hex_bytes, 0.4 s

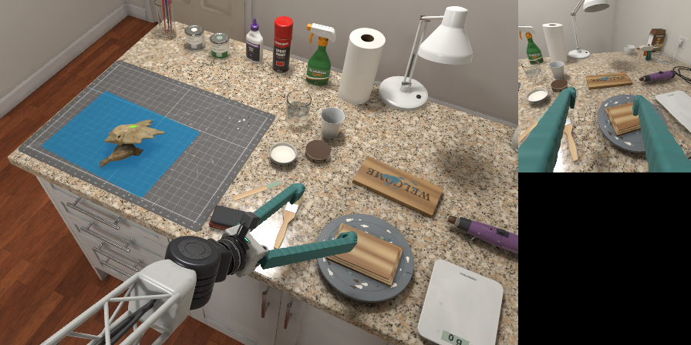R 159 871 560, 64 49 59, 65 5 -76, 144. Camera 1951, 1 78 62, 100 -2 0

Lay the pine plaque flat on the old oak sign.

7F490E97B50B7BCA0B3E3
